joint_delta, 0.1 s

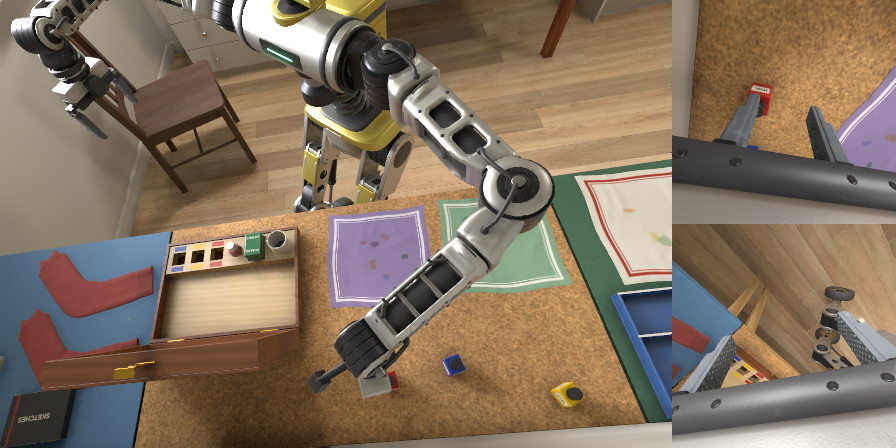R joints 130 68 -119 106 -74 94 -73, 400 -340 270, 0 0 -100, -95 -31 0, 110. L joints 85 75 -98 87 90 -77 -23, 424 462 92, 0 -1 -100, -57 -82 1, 52. Torso joints 403. Base. Camera 451 545 793, -26 -42 -87, -66 73 -16

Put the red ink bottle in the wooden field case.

R500500500500500500500500 L490507508447511502444500 B500500500
